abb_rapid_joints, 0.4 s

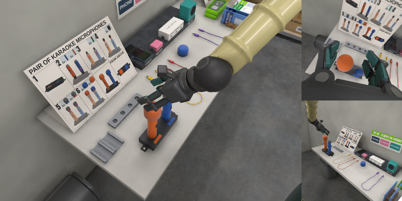R joints 136 10 58 121 69 46 100, 644 186 265, 63 29 -72, 42 -91 -1, 75. Torso joints 638. Base. Camera 287 470 815, 49 -38 -79, -61 -79 1
MoveAbsJ [136.3,9.9,58.5,121.1,68.7,45.7,100.3], vmax, fine, tool0;
g_MoveTo 74.6;
Set_torso [638.5];
Set_base [0.0,0.0,0.0];

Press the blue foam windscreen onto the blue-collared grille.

MoveAbsJ [141.6,16.1,58.2,118.3,80.7,45.2,87.7], vmax, fine, tool0;
g_MoveTo 78.6;
